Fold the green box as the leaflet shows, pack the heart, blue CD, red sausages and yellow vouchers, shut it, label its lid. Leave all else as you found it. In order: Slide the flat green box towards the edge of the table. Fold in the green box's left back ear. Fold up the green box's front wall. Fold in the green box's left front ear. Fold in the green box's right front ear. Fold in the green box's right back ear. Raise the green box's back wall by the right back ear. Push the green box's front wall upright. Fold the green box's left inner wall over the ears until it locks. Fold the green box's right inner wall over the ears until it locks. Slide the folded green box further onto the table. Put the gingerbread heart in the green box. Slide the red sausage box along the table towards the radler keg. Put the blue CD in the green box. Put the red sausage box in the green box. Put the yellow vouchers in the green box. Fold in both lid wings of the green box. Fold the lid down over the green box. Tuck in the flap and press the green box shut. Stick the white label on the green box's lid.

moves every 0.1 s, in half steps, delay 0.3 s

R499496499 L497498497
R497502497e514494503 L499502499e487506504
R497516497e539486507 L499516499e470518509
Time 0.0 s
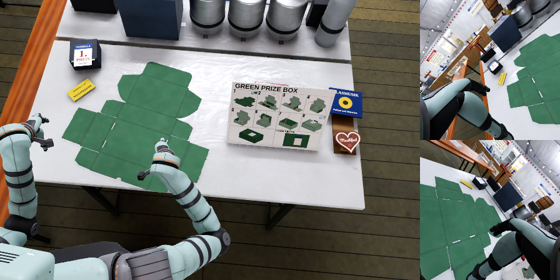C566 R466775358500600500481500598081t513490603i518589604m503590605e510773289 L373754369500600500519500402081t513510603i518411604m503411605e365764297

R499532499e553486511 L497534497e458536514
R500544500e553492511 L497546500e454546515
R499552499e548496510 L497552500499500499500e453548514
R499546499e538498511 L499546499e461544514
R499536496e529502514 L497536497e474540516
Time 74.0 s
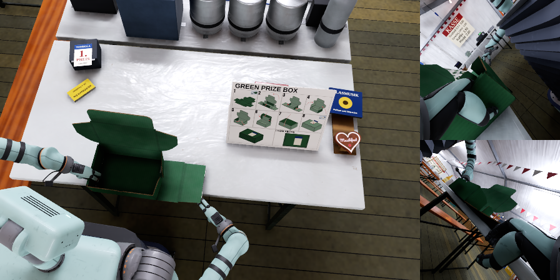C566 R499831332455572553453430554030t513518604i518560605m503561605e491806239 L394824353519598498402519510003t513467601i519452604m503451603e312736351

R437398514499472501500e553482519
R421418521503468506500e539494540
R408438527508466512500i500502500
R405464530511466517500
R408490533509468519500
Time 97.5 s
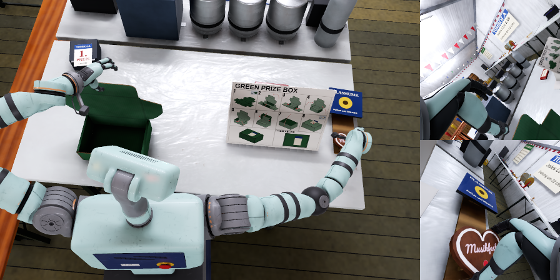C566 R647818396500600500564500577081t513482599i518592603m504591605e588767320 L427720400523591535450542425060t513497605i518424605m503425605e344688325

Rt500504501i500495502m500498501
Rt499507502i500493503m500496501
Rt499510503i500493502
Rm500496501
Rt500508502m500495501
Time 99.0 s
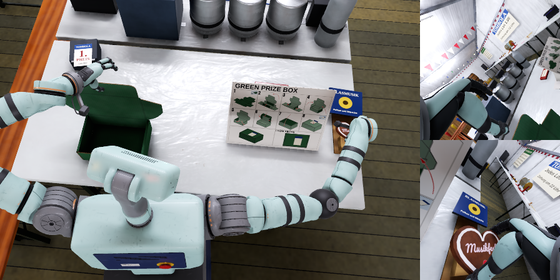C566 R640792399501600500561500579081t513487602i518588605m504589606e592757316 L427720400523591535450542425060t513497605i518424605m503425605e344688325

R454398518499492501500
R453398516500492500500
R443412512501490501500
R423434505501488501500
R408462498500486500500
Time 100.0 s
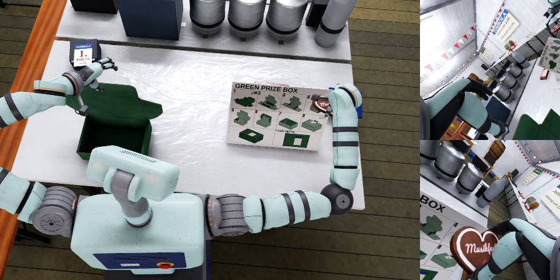C566 R604758404501600500542500591081t513487602i518588605m504589606e595740314 L427720400523591535450542425060t513497605i518424605m503425605e344688325

R390510487500480503500t500505501i498494502
R392510486500480503500e500492506
R392510486500482503500e498486513
R393510487500482503500e496480520
R390510487500482503500e496472528
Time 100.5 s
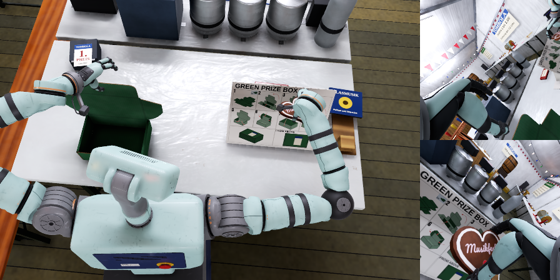C566 R574762401501600500526500597081t513487602i517588605m504589606e595739312 L427720400523591535450542425060t513497605i518424605m503425605e344688325

R390510487500482503500e493470537
R393508487501480501500e491484546
R393508487501480501500e488512558
R390510487500480503500e481534574
R390510487500480503500e472544585
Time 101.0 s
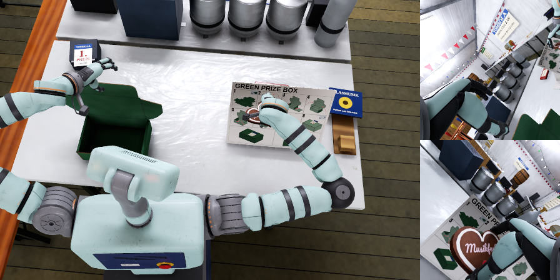C566 R545765398501600500510500600081t514487602i517588605m504588606e593732320 L427720400523591535450542425060t513497605i518424605m503425605e344688325

R390510487500482503500e465546589
R390510487499482501500e454540594
R390508487500480500500t498505501i500494502e444532593
R392508486501480501500e434530588
R392508486500482503500e430526583
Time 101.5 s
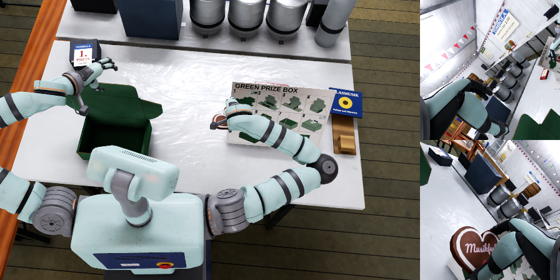C566 R516769395501600500492500600081t514487602i517588605m504588606e585742343 L427720400523591535450542425060t513497605i518424605m503425605e344688325

R394510486499482501500e422522577
R396510487499482501500e418520570
R393510487501482501500e411520563
R393510487501482501500e407520556
R394508486500482503500e406520546
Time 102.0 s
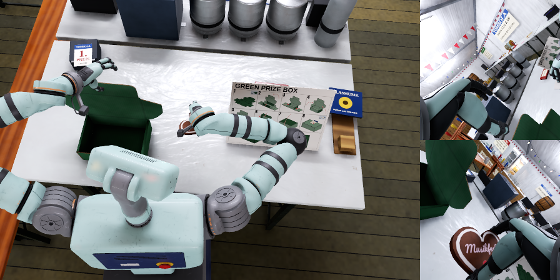C566 R487773392501600499475501597081t513487602i518588605m504588606e564748366 L427720400523591535450542425060t513497605i518424605m503425605e344688325

R396508487500482503500e406522537
R396508487500482503500e405522527
R397512489500482503500e407526517
R398518493500482503500e409532508
R401528502501484501500e412540499
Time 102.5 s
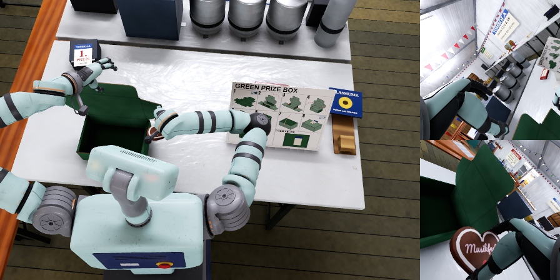C566 R457776389501600500459501591081t513487602i518588605m504588606e538752378 L427720400523591535450542425060t513497605i518424605m503425605e344688325

R405538509501486501500
R409546516500486503500
R410548518500486503500
R412548516500488503500
R410548518500488503500
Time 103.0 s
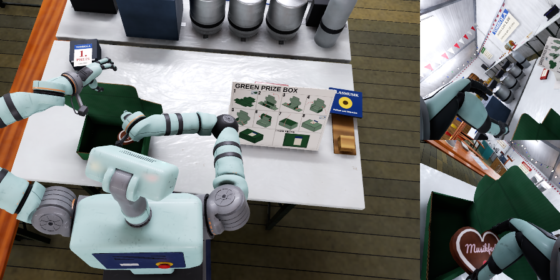C566 R429785390501600500445501584081t513487602i518588605m504588606e513761378 L426720400524591535450542425060t513497605i518424605m503425605e344688325

R411548519501486504500
R411548519501486504500
R433536516500490503500e443490482
R471516507e476488495
hold
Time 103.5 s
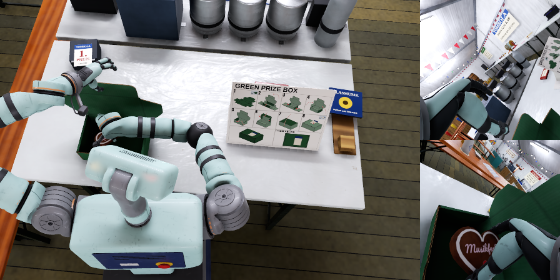C566 R403800394501600500435501576081t513487601i518588605m504588606e492764372 L426720400524591535450542425060t513497605i518424605m503425605e344688325

hold
hold
R503496500501500501500
R501502501
R502526509e500494503
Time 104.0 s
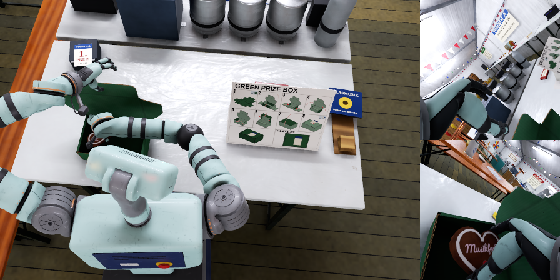C566 R400802395500600500434501575081t513487601i518588605m504588606e489762371 L427720400523591535450542425060t513497605i518424605m503425605e344688325

R505552514500502500500e500486506
R505564509e497488503
R504568502e490494498
R503566497e486494497
R503558497e485504492
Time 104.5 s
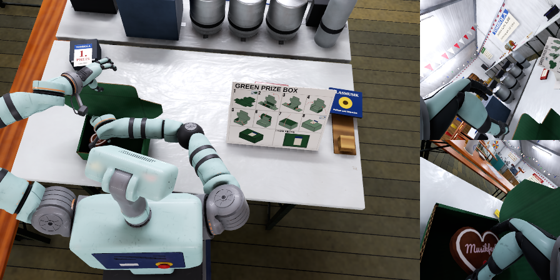C566 R400812398500600500434500575081t513487601i518588605m504588606e489761372 L426720400524591535450542425060t513497605i518424605m503425605e344688325

R501542499e489512488
R501526499
R503510497
hold
hold
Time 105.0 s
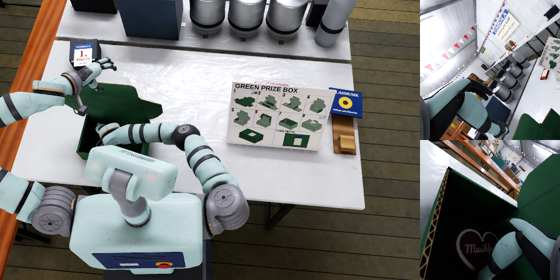C566 R400827398500600500434500575081t513487601i518588605m504588606e486762370 L426720400524591535450542425060t513497605i518424605m503425605e344688325

hold
Rt500502501i500497501m500497501
Rt500501500i500501500m500501500
Rt500499500
Rt500499499i500502499m500502499
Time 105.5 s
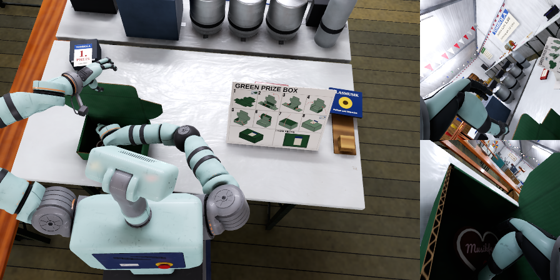C566 R400827398500600501434499575081t513486601i518588605m504589605e486762370 L427720400524591535450542425060t513497605i518424605m503425605e344688325

Rt500498499i500502499m500503499
Rt499498498i500503498m500504498
Rt502492495i500513492m500513493
Rt500491494i500517489m500515491
Rt498494496i500517488m500511493
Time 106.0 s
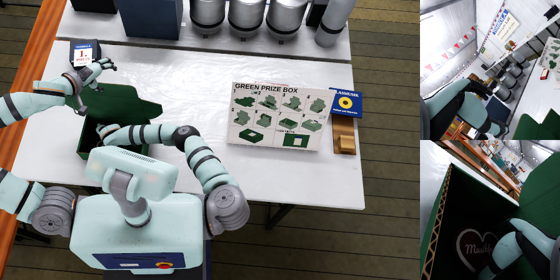C566 R400827398500600501434500575081t513482600i518589604m504591604e486762370 L426720400524591535450542425060t513497605i518424605m503425605e344688325

Rt499499499i500505495m500503498
Rt500502501i500499500
hold
R501492499
R501484499
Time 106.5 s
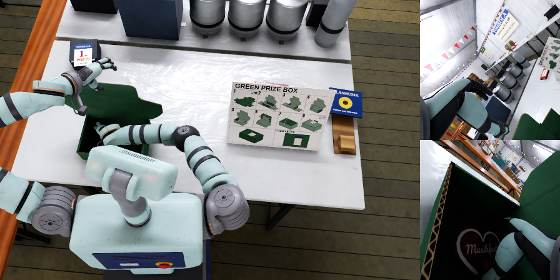C566 R400828398500600500434500575081t513475595i518604595m504604597e486762370 L426720400524591535450542425060t513497605i518424605m503425605e344688325

R503478497
R503476497e501482507
R501458499e499460514
R501428499e503444521
R503408497e509442522
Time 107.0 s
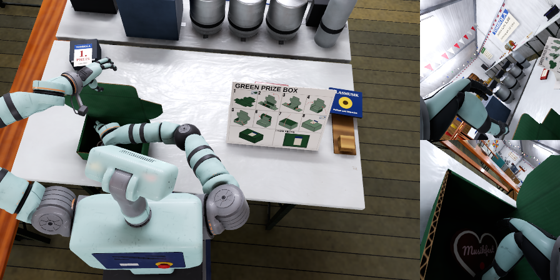C566 R400825398500600500434500575081t513476596i518602596m504603597e487761371 L426720400524591535450542425060t513497605i518424605m503425605e344688325

R503402497e509444516
R501422499
R500462497
hold
R501496499
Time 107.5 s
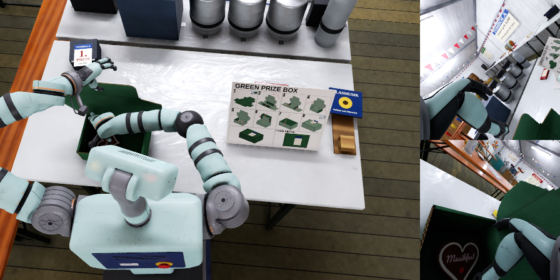C566 R400803398500600500434500575081t513476596i518602596m504603597e489745376 L426720400524591535450542425060t513497605i518424605m503425605e344688325

hold
hold
R499498493e502530496
R496498490501498501500e502566487
R500498497e504580480
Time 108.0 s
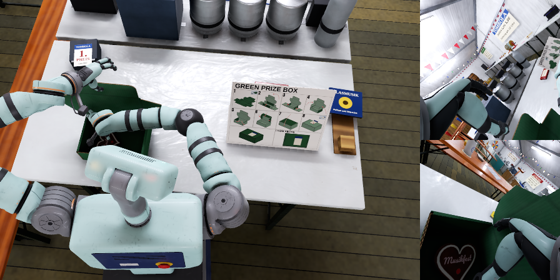C566 R400802398500600500434500575081t513476596i518602596m504603597e489745376 L426720400524591535450542425060t513497605i518424605m503425605e344688325

R508498506500502500500e502566479
Re499538487
R506500500
hold
R501496499
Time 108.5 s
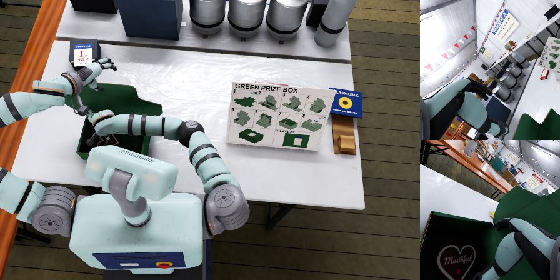C566 R400802398500600500434500576081t513476596i518602596m504603597e490760372 L427720400524591535450542425060t513497605i518424605m503425605e344688325

Rm500499500
Rt500504503i500494504m500494504
R503494497t500511506i500488507m500488507
R504494496t500511506i500488507m500488507
Ri500489506m500488505
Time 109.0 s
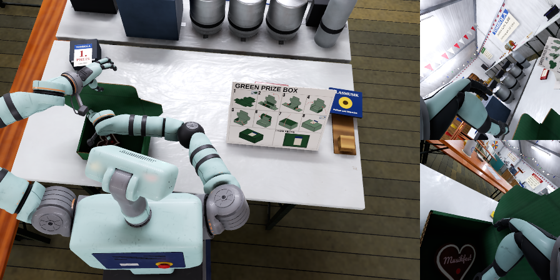C566 R400802398500600500434500576081t513477596i518601597m504602598e490761372 L426720400524591535450542425060t513497605i518424605m503425605e344688325

Rt500505502i500489503m500489502
Rt500504502i500490502m500489501
Rt500506502i500490500m500488500
Rt500509502i500489500m500488500
Rt500509501i500489500m500488500
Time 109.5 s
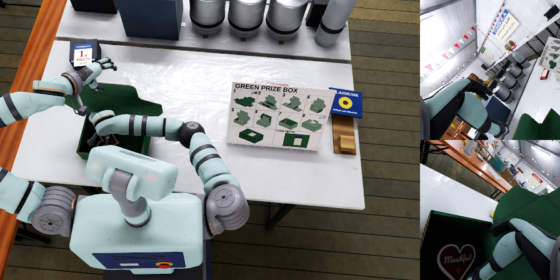C566 R400802398500600500434500576081t513489603i518582605m504583605e490761372 L426720400524591535450542425060t513497605i518424605m503425605e344688325

R503496497t500510500i500488500m500488500
Rt500511500i500495500m500495500
Rt500511500i500495500m500496500
R503496497t500511500m500498500
Rt500501500i500497500
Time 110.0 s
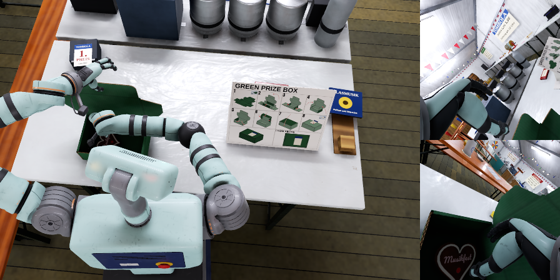C566 R400802398500600500434500576051t513503605i518567605m504566605e490761372 L426720400524591535450542425060t513497605i518424605m503425605e344688325

Rt500499500i500499500
Rt500503500 B499499501
Ri500498500m500499500 B496492511
Rt500508499i500495499m500497499 B491481528
Rt500503500i501500500m499500500 B486469544
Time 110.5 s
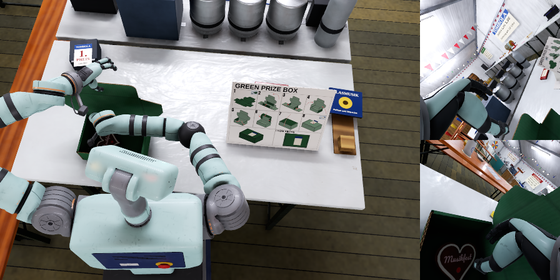C566 R400802398500600500434500576042t513509605i517564605m504564605e490761373 L426720400524591535450542425060t513497605i518424605m503425605e344688325

Ri500502500m500501500 B483460555
B481455561
B481456562
B483461556
B487469543
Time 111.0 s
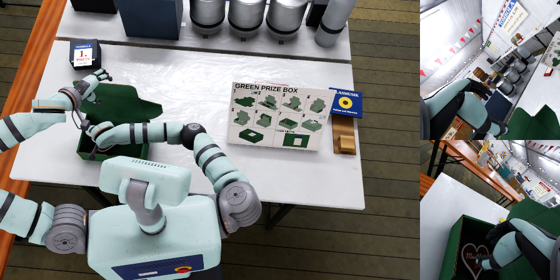C566 R401801379500600500423500563036t513515605i518563605m504564605e494761370 L426720386517591539463542417060t513497605i518424605m503425605e357688298

B492481527
hold
hold
hold
hold
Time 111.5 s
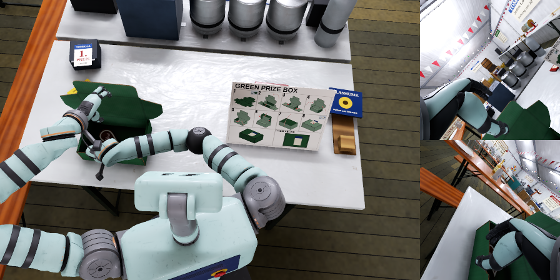C566 R403801365500600500415500552036t513515605i517564605m504564605e496761368 L428720376511591541475542413060t513497605i518424605m503425605e371688279

hold
hold
R506496500
hold
hold
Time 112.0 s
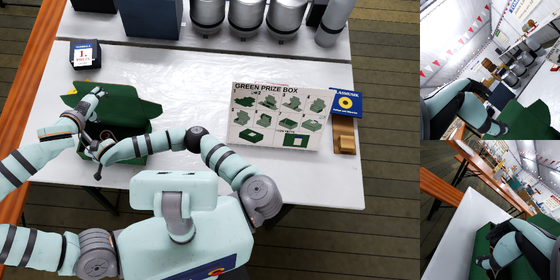C566 R402802365500600500415500552036t513515605i517564605m504564605e496761369 L427720375512591541475542413060t513497605i518424605m503425605e370688279

hold
R543478512504508504500
R584460526508516509500
R598454532509518513500
R598454532509518513500
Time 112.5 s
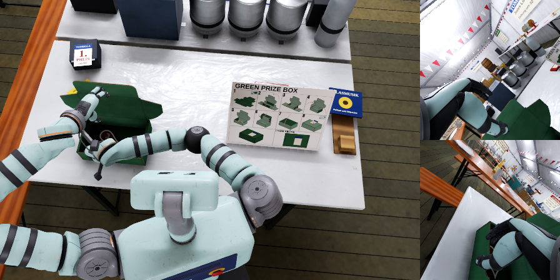C566 R405800366499600501416498554036t513515605i517564605m504564605e499761371 L426720375512591541475542413060t513497605i518424605m503425605e370688279

R596456531509518510500
R595456529510518507500
R594456531508518509500e581490526
R593456534509518510500e584488523
R592454541512518510500
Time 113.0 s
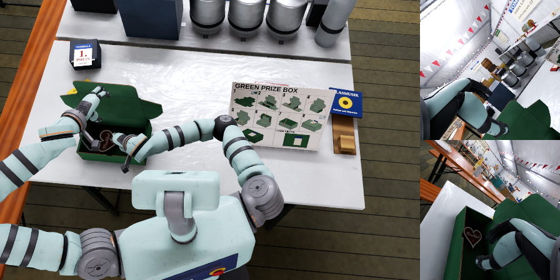C566 R431788376488599511427484567036t513515605i517564605m504564605e522763382 L426720376512591541475542413060t513497605i518424605m503425605e370688279

R587456550512518510500
R578456561514516509500
R571456568515514508500
R565456571515514508500
R562458573515514508500
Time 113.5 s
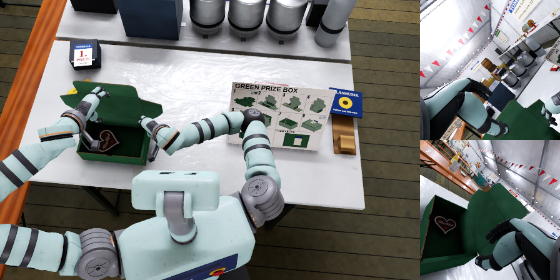C566 R454777389481595524441469574036t513515605i517564605m504564605e545759386 L426720376512591541475542413060t513497605i518424605m503425605e370688279

R562458573517512509500e571474492
R562458573517512509500e568472489
R562458573517514509500
R562458573517514509500
R561458572517514509500
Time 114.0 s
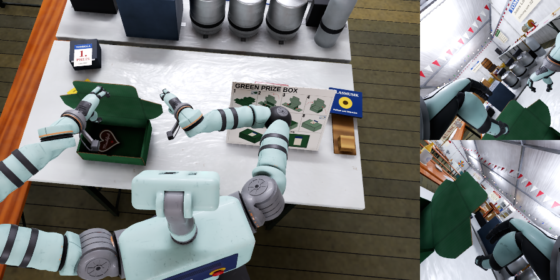C566 R471766410477589540453454575036t513515605i517564605m504564605e565753384 L426720376512591541475542413060t513497605i518424605m503425605e370688279

R561458572517512509500
R562458573515512511500
R557460567514512509500e535480484
R535476541510508505500
R511490512
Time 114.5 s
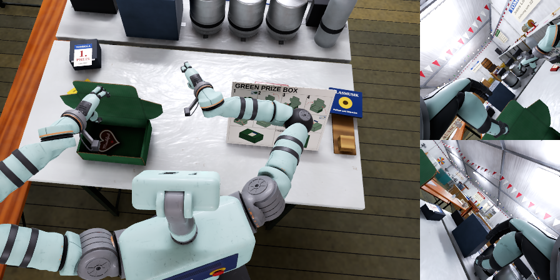C566 R488754431475579555467439572036t513515605i517564605m504564605e579748379 L427720376512591541475542413060t513497605i518424605m503425605e370688279

hold
hold
hold
R500496497
R499496496
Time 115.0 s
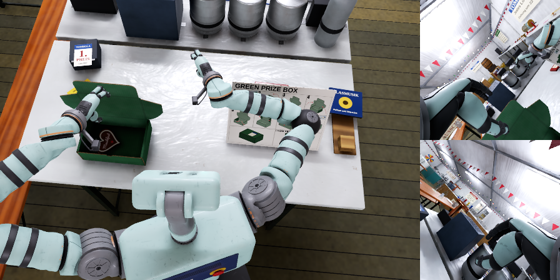C566 R492752437475577559471436571036t513515605i517564605m504564605e582746378 L427720376512591541475542413060t513497605i518424605m503425605e370688279

hold
hold
hold
L500498497
L499502499499500499500
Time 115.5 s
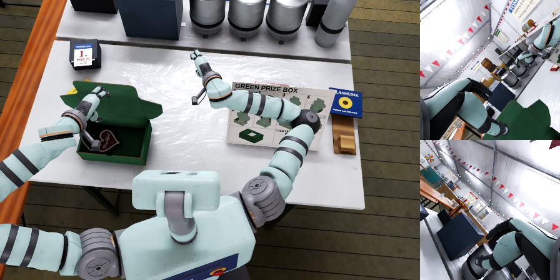C566 R492751437475577559471436571036t513515605i517564605m504564605e581746378 L427720376512591541475542413060t513497605i518424605m503425605e370688279

L494510500497498497500e494510508
L489520502493496495500e490518512
R499498499 L483530502490494493500e485526514
L477540502489492491500e482532513
L473546500485490489500e481536512
